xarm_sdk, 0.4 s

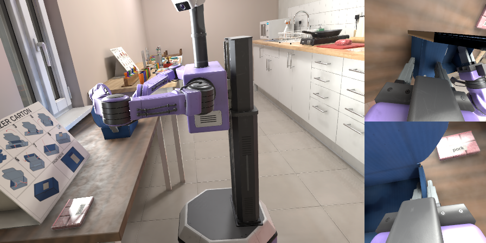R 524 -224 28, 69 -1 -72, 1 -100 3, 14. L 492 -25 66, -1 -48 -88, -1 -88 48, 54. Base. Camera 65 1115 453, 8 -94 -33, -99 -4 -12
right.set_servo_cartesian([524.5, -224.0, 28.2, 177.8, -43.9, 2.4])
right.set_gripper_position(130)
left.set_servo_cartesian([491.7, -25.0, 65.8, 151.4, 0.3, -0.5])
left.set_gripper_position(484)
base.move(0.0, 0.0, 0.0)

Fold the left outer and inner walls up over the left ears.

right.set_servo_cartesian([527.0, -224.4, 18.9, 177.4, -45.1, 2.2])
right.set_gripper_position(112)
left.set_servo_cartesian([505.7, -34.8, 44.1, 177.9, -18.4, -0.1])
base.move(0.1, 0.0, 0.0)
